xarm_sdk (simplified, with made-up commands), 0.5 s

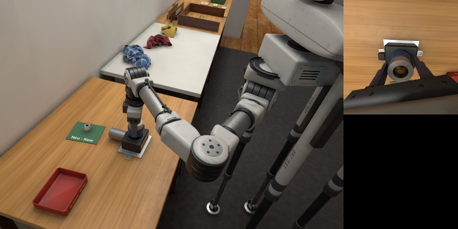R 658 -56 98, 0 -1 -100, 12 99 -1, 67. Base. Camera 661 617 718, -16 -76 -63, -99 12 10
arm.set_servo_cartesian([657.9, -56.3, 97.7, -179.7, 0.2, 172.9])
arm.set_gripper_position(519)
base.move(0.0, 0.0, 0.0)

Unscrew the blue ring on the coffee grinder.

arm.set_servo_cartesian([658.0, -56.1, 97.6, -180.1, 0.3, 126.3])
arm.set_gripper_position(210)
